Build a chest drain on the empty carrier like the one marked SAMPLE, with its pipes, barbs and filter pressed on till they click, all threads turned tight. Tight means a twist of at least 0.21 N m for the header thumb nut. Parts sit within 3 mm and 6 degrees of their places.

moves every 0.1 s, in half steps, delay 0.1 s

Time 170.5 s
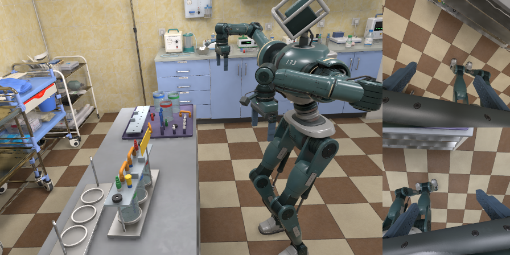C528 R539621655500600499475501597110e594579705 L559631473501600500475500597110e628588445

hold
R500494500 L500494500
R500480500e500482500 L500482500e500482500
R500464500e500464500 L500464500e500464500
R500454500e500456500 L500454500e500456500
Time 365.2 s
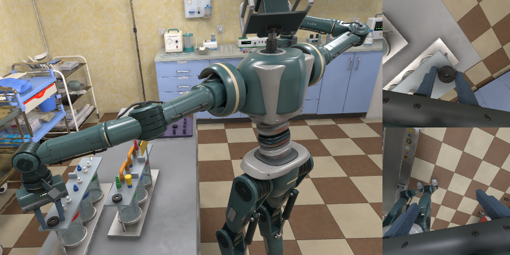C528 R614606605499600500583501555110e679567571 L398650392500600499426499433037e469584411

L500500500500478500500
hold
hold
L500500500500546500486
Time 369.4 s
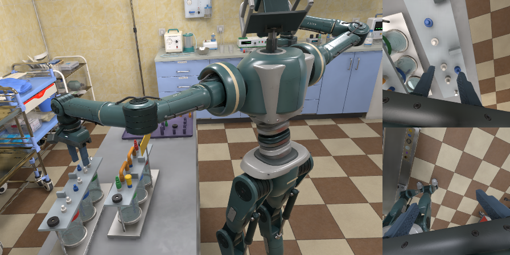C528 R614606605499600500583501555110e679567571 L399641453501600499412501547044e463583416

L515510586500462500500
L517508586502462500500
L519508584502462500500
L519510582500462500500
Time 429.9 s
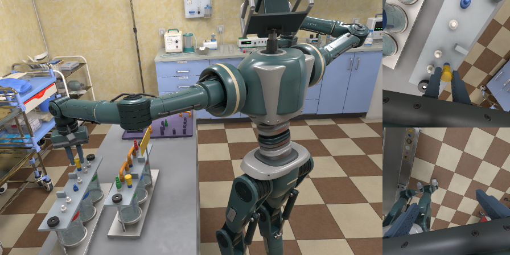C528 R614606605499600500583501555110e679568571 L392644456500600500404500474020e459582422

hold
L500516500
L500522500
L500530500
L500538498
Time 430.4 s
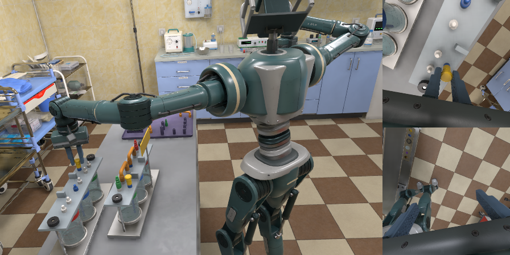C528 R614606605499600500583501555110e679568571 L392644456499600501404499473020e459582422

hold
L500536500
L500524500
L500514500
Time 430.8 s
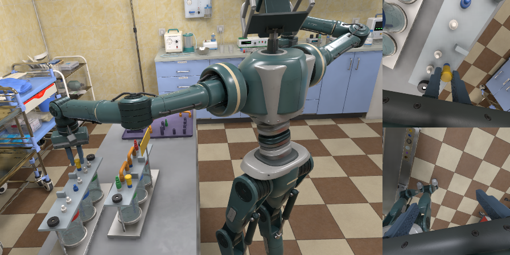C528 R614606605499600500583501555110e679568571 L392645456499600501404499473020e459582421

L500512500
L500510500
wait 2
L500504500
L500500500
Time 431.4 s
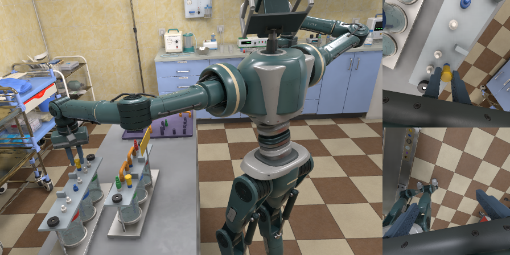C528 R614606605499600500583501555110e679568571 L392645456499600500404499473020e459582421

L500498500
hold
hold
L500498500498500500514
hold
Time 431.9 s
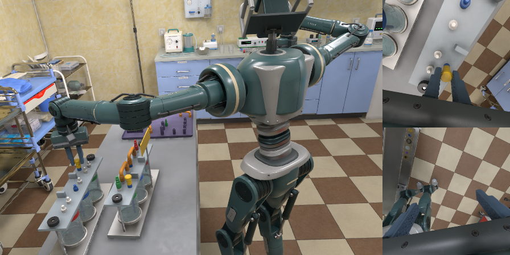C528 R614606605499600500583501555110e679568571 L392645456500600500404500474020e459582421

hold
L500502500500500498500
L500494500
L500482500
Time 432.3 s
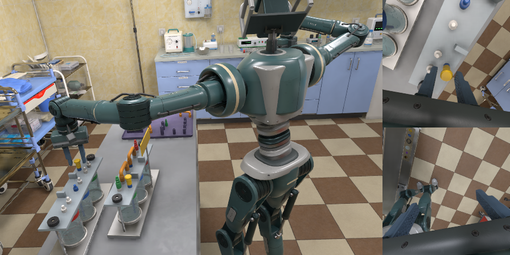C528 R614606605499600500583501555110e679568571 L392644456500600500404500474034e459582422

L506468512
L518452532
L530454556
L542470578
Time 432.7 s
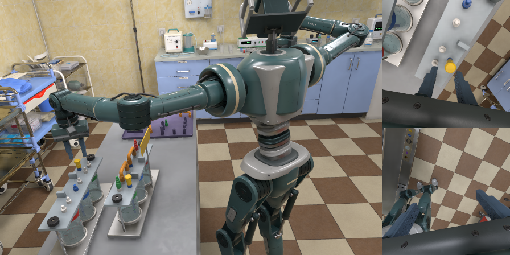C528 R614606605499600500583501555110e679568571 L394637459500600500404500474034e459582421

L549486592
L549496594
L549500592
L551502592
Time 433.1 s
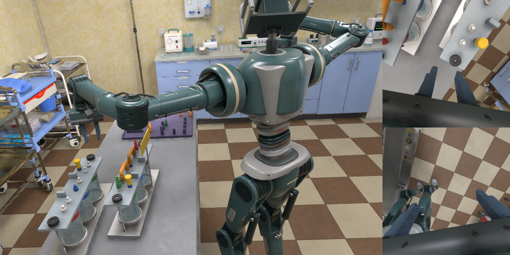C528 R614606605499600500583501555110e679568571 L404633478499600499404499473034e456583424

L551504594
L549506592
L549506592
L549508592e468526560
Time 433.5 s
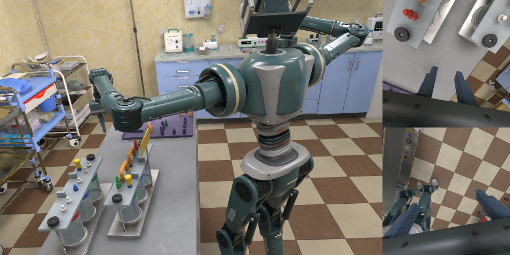C528 R614606605499600500583501555110e679568571 L415634498499600500404499473034e450588433

L551508594e470522568
L549508592e474522570
L551510592e478524574
L551510592e481520584
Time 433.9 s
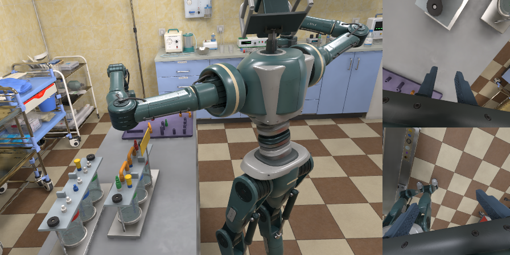C528 R614606605499600500583501555110e679568571 L427636521500600500404499473034e443595452

Re500496498 L549510592500502498500e485520586
L549510592
L549512590
L549512590
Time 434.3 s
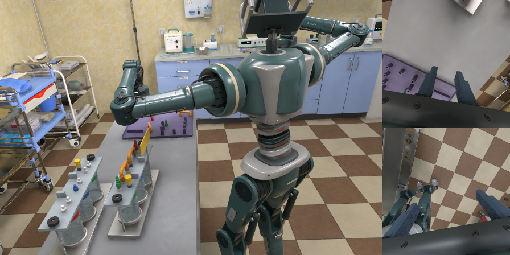C528 R614606605499600500583501555110e679568571 L437638539500600500403500474034e441599466

L549514592
L549516592
L549518592
L549520592
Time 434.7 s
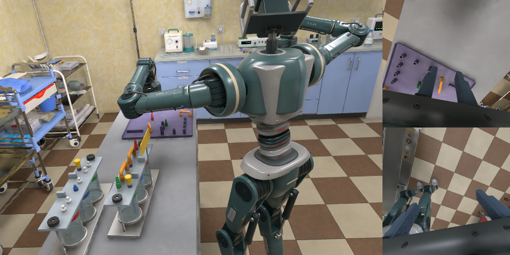C528 R614606605499600500583501555110e679568571 L447641559501600500403500474034e443602486

L549524590
L547530586
L538536572
L524536548
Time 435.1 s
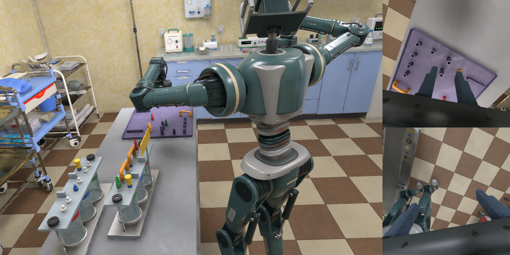C528 R614606605499600500583501555110e679568571 L458647579501600499403501474034e450604506

L512530526
hold
hold
hold
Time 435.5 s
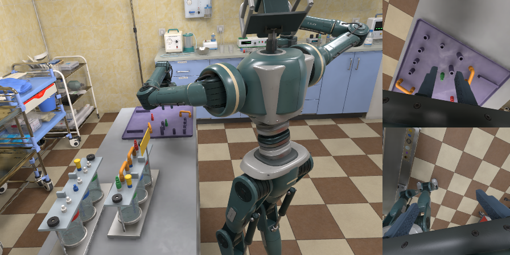C528 R614606605499600500583501555110e679568571 L462653586501600500403501474034e454606512

hold
B501499500
B505495503
B514488508
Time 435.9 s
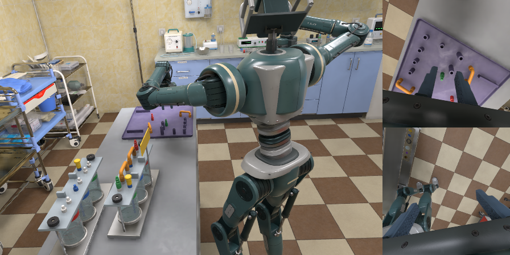C528 R613606606499600500583501556110e679568572 L461652586501600500404501474034e454606513

B524481514
L500504506 B531475518
B534472519
B533472519
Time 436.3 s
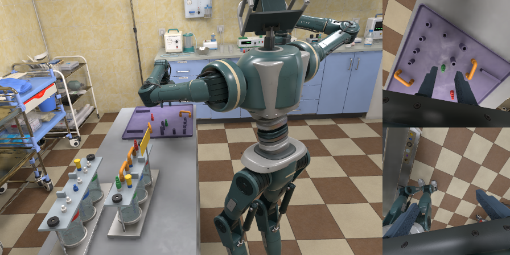C528 R610606622499600500581501559110e677568587 L459653595501600500405501470034e454606519

B528475517
B521482513
B512490507
hold
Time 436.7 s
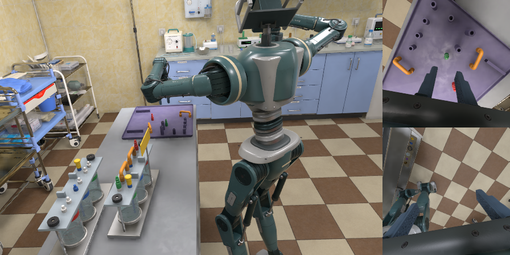C528 R606606639499600499578501563110e674568609 L456653605501600500406501465034e455606530

hold
hold
hold
hold
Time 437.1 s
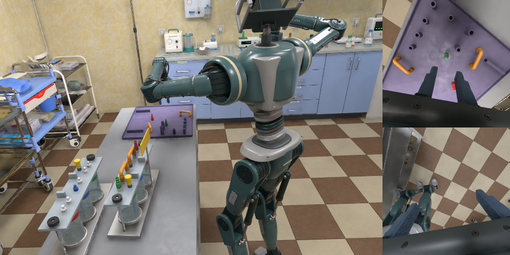C528 R605606638499600500578501563110e673568610 L456653605501600500406501465034e455606531

hold
hold
Le498492502
Le492472498
